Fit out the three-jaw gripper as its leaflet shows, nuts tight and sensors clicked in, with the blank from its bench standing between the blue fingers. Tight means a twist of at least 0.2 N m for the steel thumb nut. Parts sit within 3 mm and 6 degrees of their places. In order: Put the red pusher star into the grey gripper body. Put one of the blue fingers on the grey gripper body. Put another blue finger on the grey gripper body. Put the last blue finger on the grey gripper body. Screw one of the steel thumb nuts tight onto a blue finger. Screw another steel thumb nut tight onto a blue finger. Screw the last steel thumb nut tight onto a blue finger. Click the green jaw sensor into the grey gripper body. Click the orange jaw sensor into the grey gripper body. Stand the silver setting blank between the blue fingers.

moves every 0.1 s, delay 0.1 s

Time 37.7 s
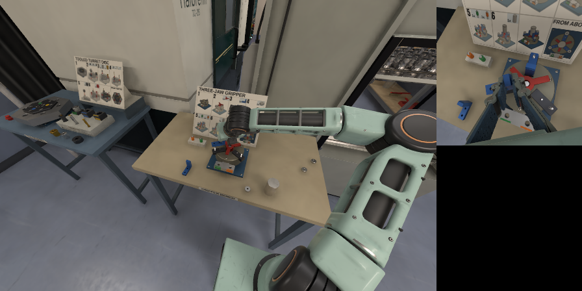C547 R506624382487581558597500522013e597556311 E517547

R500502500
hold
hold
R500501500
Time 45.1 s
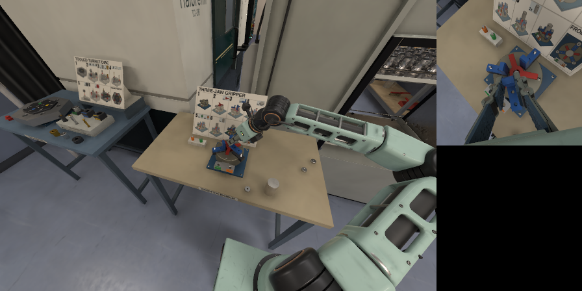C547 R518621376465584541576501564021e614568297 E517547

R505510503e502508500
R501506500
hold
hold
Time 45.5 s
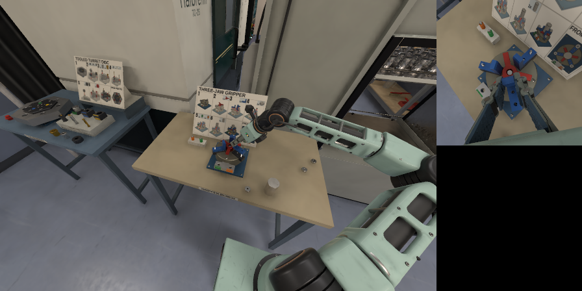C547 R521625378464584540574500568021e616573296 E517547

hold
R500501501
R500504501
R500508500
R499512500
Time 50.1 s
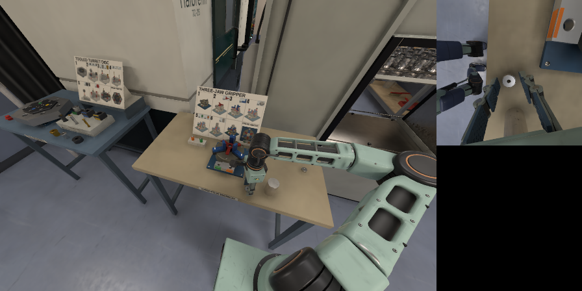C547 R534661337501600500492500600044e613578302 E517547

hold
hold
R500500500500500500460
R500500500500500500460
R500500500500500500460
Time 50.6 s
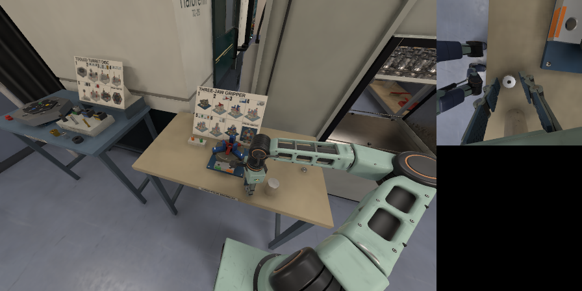C547 R534661337500600500492500600043e613578302 E517547

R500500500500500500465
hold
hold
R500496500
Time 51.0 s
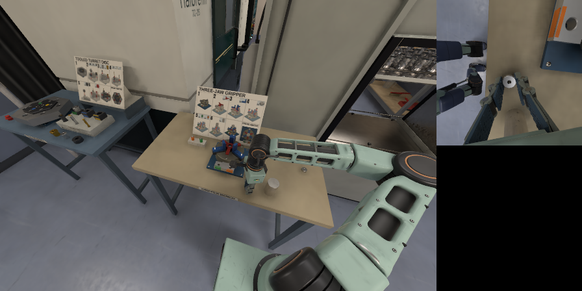C547 R534661337500600500492500600025e613578302 E517547

R500490500
R500481505500497500500
R500470513500493500500e496488501
R499462524500487500500e491488507
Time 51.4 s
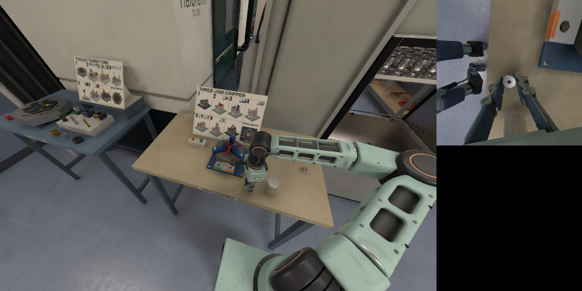C547 R534658337500600500492500600025e613576302 E517547

R497458536500481500500e487489514
R497457544500476500500e482489519
R497458548500474499500e479490522
R497458549501473499500e476490523
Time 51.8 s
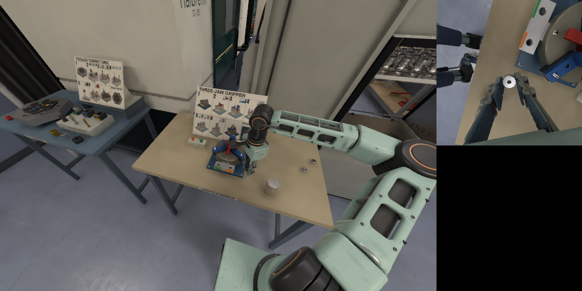C547 R533638352500600499464500593025e608571307 E517547

R496457549501473500500e473488523
R496456550501473500500e469479520
R496457550501473499500e464469517
R495466547502472499500e463473516
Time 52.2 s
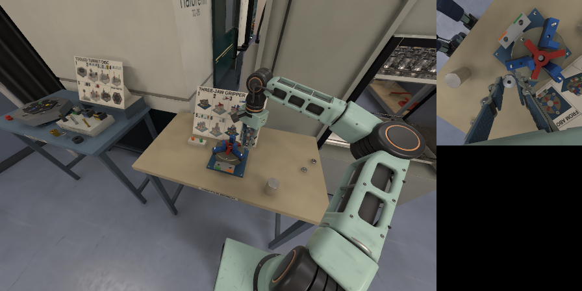C547 R531619374499600499429500571025e596565317 E517547

R491479546502468500500e464489520
R487501542501462500500e467508524
R482525537501458500500e471521525
R481538530502460500500e478526521
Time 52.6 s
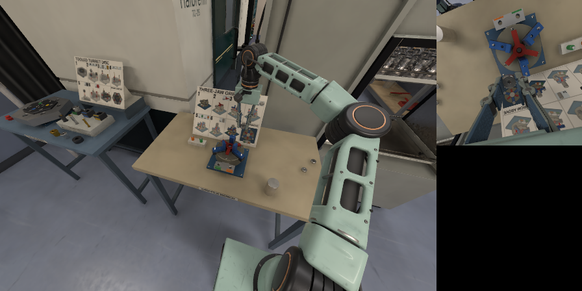C547 R528609391499600499407500536025e580560326 E517547

R483541522502467499500
R489535514502478499500
R495524507501489500500
R499512502
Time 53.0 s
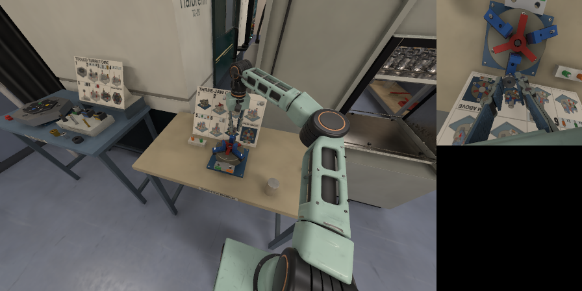C547 R520626403500600500402500480025e571570333 E517547

R500504500501499500500
hold
hold
R500502500
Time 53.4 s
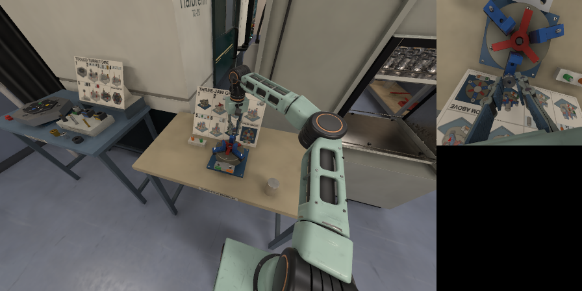C547 R520629404500600501403500476025e572572333 E517547

R500505499
R500508499
R501510499
R500510499
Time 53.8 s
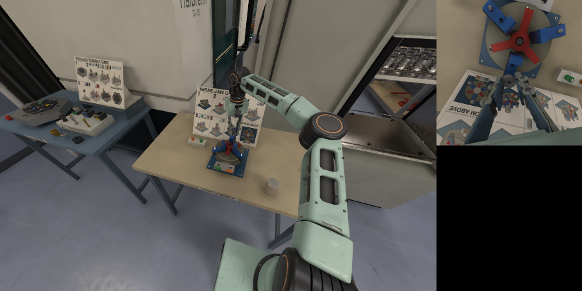C547 R520631404500600501403501477025e572572333 E517547

R500508500500504501500
R500504500500525500500
R500503500500547500500e500501500
R500503500500557500500
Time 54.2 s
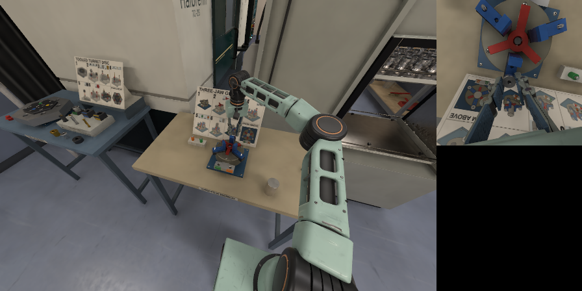C547 R520634404500600501400500492025e573573334 E517547

R500503500500559500500
R500503500500560500500
R500503500500561500500
R500503500500560500500
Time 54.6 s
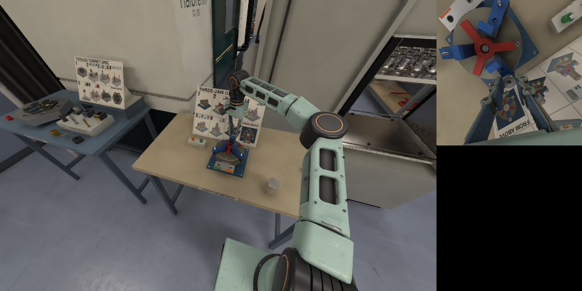C547 R520634404501600501430500572025e572571333 E517547

R500503500500559500500e499498500
R500503500500559500500
R500503500500559500500
R500503500500559500500
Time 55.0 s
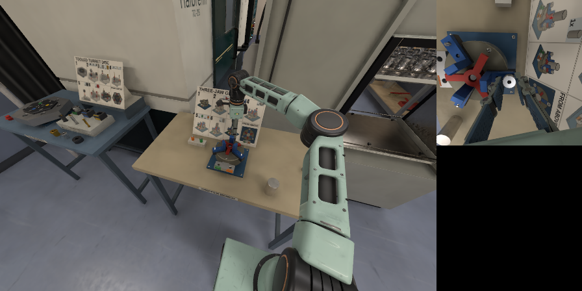C547 R520634404501600500513500599025e571569333 E517547

R500503500500560500500
R500503500500560500500e499496499
R500503500499560500500
R500503499499559500500
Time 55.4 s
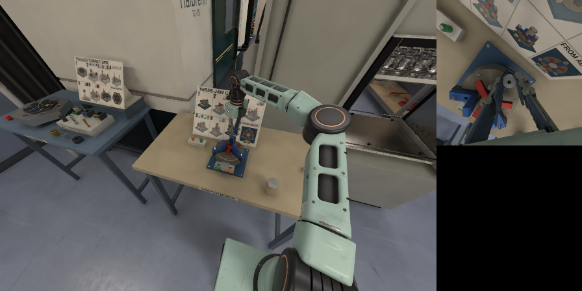C547 R520634404500600500586500551025e571565332 E517547

R500503499500559500500
R500503499500560500500
R500503499499559500500e498494499
R500503499499560500500
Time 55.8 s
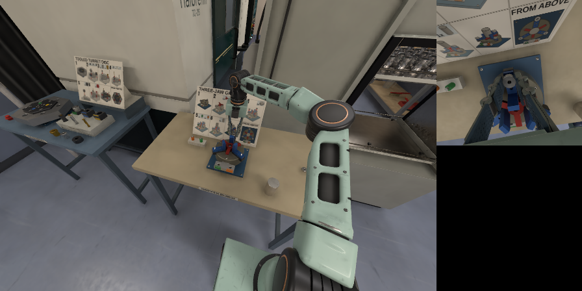C547 R520634404499600500594501466025e570561331 E517547

R500503499499559500500
R500503499499559500500
R500503499499559500500e495491498
R499503499499560500500
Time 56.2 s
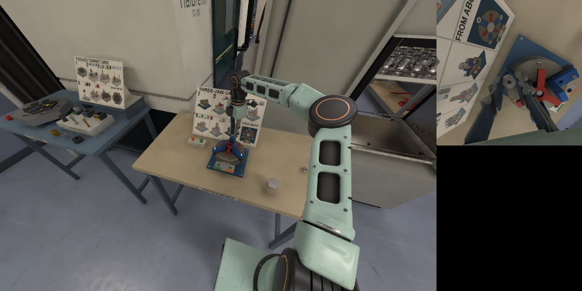C547 R520634404499600501532501405025e568557330 E517547

R499503499500556500500
R499503499499535500500
R500503499499512500500
hold
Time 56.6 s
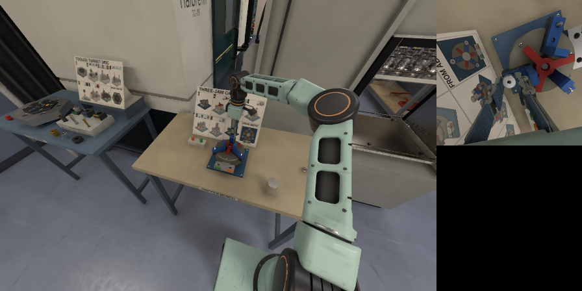C547 R520634404499600501460501409025e566553329 E517547

hold
R499499500499501499510
R499496500499497499507
R499493500499475500500e502506502
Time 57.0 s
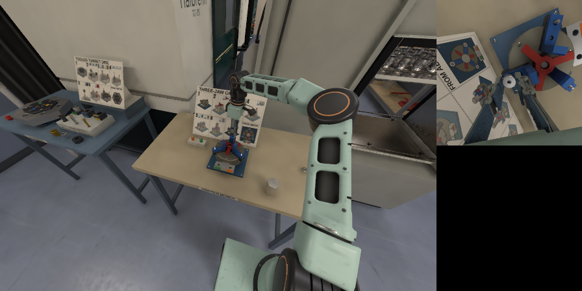C547 R520634404500600501458500409026e565553328 E517547

R501493500500452500500e506509503
R501497501500444500500e506510503
R499499500500442500500
R499501500500441500500
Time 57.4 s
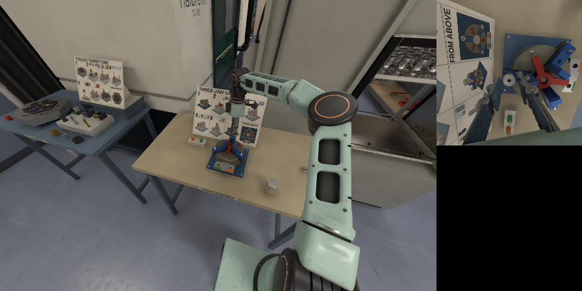C547 R520631404500600500515500401032e567556329 E517547

R500501500500441500500
R500500500500441500500
R501500500500441500500
R500500500500441500500e505511502
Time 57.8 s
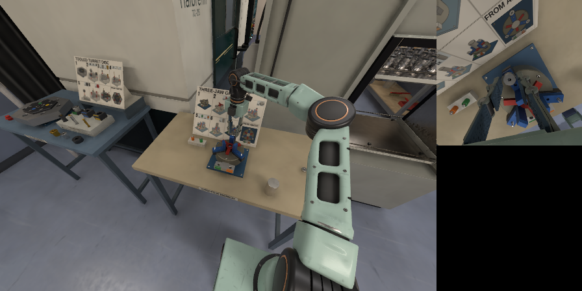C547 R520632404500600500581500441032e569560331 E517547

R500500500500442500500
R500500500500441500500
R500500500500441500500
R500500500500442500500
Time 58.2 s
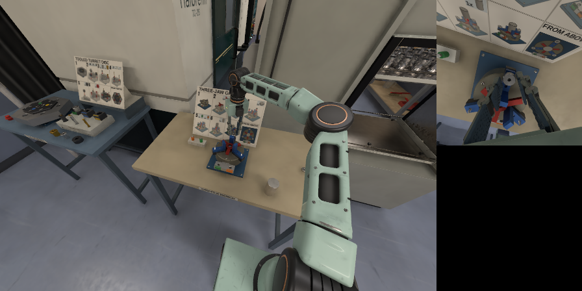C547 R520631404500600500593500538032e570564332 E517547

R499500500500441501500e503510502
R500501500500441500500
R501501500500441500500
R500500500500441500500
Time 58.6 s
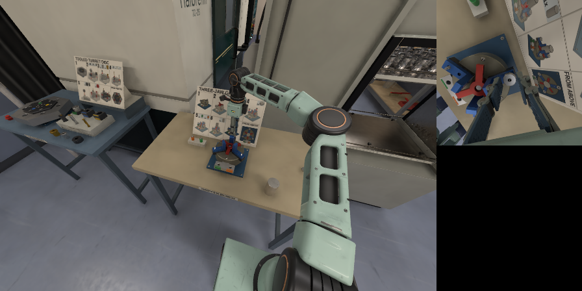C547 R520631404500600500529500596032e571567332 E517547

R500500500500442500500e501507502
R500500500500441500500
R500500500500440500500
R500501500500441500500e501508502
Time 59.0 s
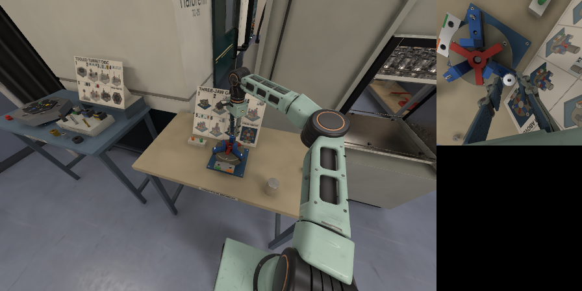C547 R520631404500600500443500582032e572570333 E517547

R499503500500442500500
R500504500500441500500
R500504500500446500500
R500503500500466500500
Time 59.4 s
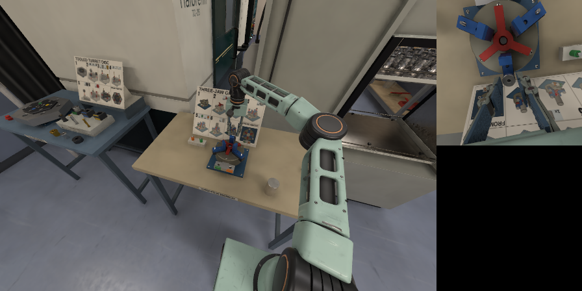C547 R520632404500600500402500518032e573573333 E517547

R500501500500488500500
hold
hold
R500501500500501499468
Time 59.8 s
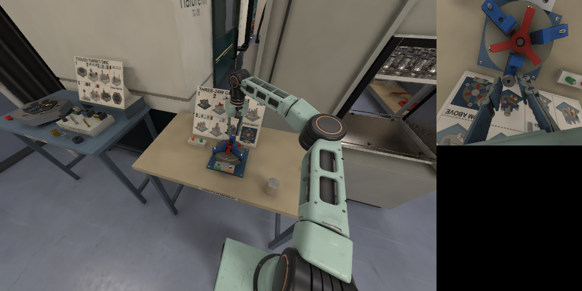C547 R520633404499600500403500476032e573573334 E517547

R500502500500505500500
R500502500500525500500e501503500
R500501500500547500500
R500501500500557500500
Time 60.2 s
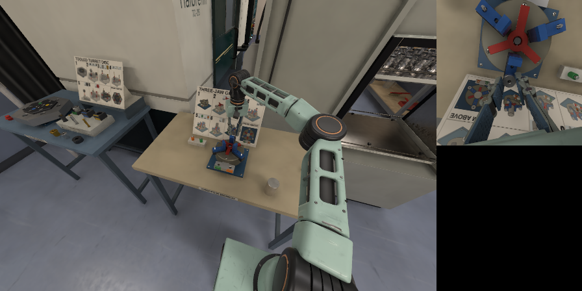C547 R520634404500600500400500492026e573574334 E517547

R500501500500559500500
R500501500500559500500e499497500
R500501500500559500500
R500501500500559500500
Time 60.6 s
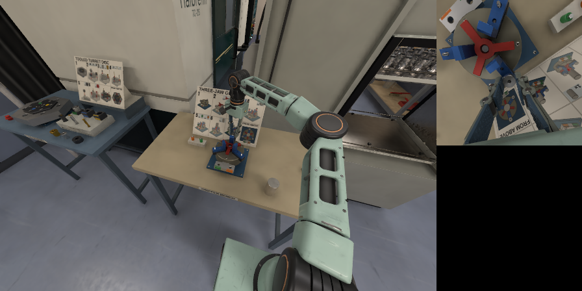C547 R520634404500600500431500572025e572572333 E517547

R500501500500560500500
R500501500500558500500
R500502500500559500500e499496499
R500502500500559500500
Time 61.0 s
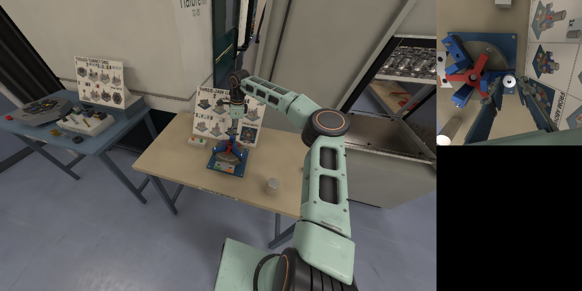C547 R520634404500600500513500599025e572568333 E517547

R500501500500559500500
R500502500500559500500
R500502500500558500500e499495499
R500502500500559500500
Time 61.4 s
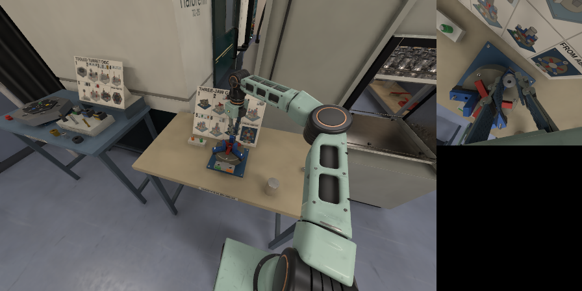C547 R520633404500600500586500551025e571565332 E517547

R500502500500559500500
R500502500499558500500
R500502500499559500500e496494499
R499502500500559499500
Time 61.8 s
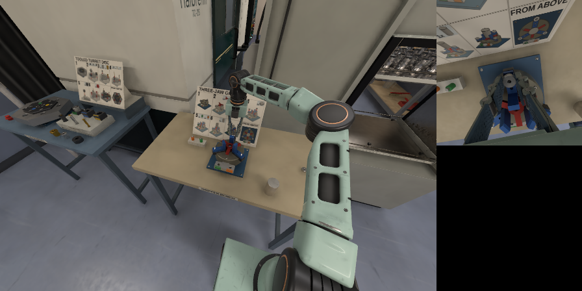C547 R520634404500600500594501465025e570562331 E517547

R499502500500558499500
R499502500500558500500
R500502500500558500500e496493499
R500502500499559500500
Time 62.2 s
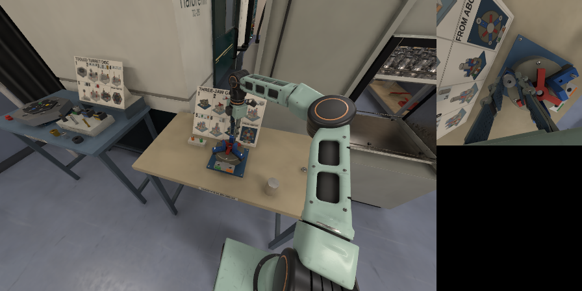C547 R520633404500600500531500405025e568557330 E517547

R499502500499555500500
R499502500500535500500
hold
hold
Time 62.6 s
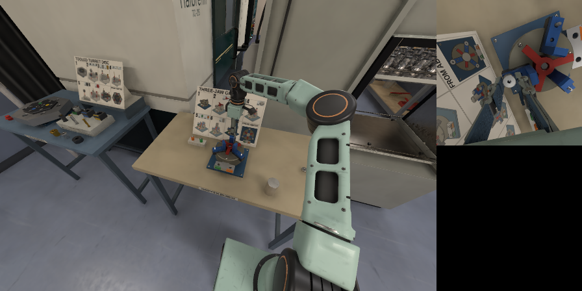C547 R520633404500600500459500409025e566554329 E517547

hold
R500499500500500500510
R500497500500496500506
R500494500500475500500
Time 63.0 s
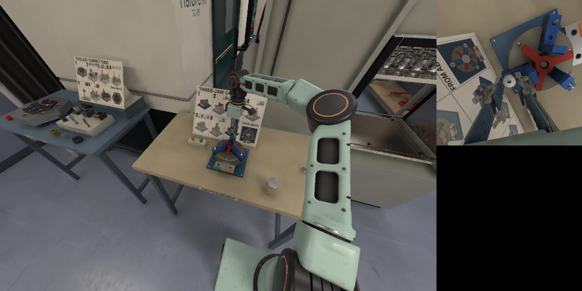C547 R520633404500600500458500409028e566554329 E517547

R500494500500452500500
R499497500500442500500e506511503
R500499500500441500500
R500500500500442500500
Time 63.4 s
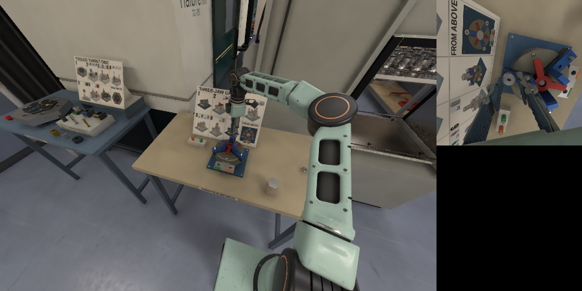C547 R520631404500600500527500404032e567556330 E517547

R500500500500441500500
R500501500500441500500
R500500501500441500500e505511502
R500500500500441500500
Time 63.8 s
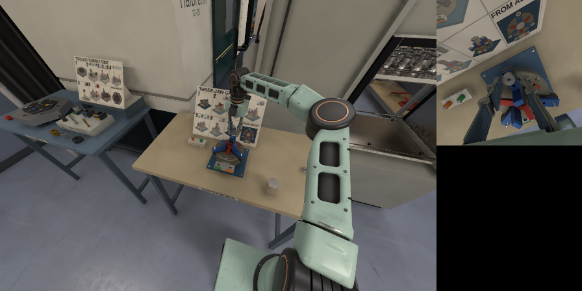C547 R520631404500600500592500461031e569560331 E517547

R500501500500441500500
R499500500500441500500
R500500500500442500500
R500500500500442501500e504510502
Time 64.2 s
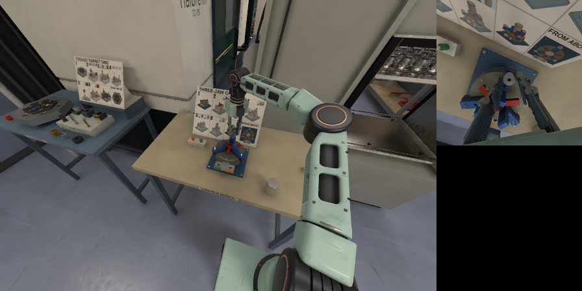C547 R520632404500600500593500538031e570564332 E517547

R500501500500441501500
R500500500500441500500
R500500500500442500500
R500500500500441500500
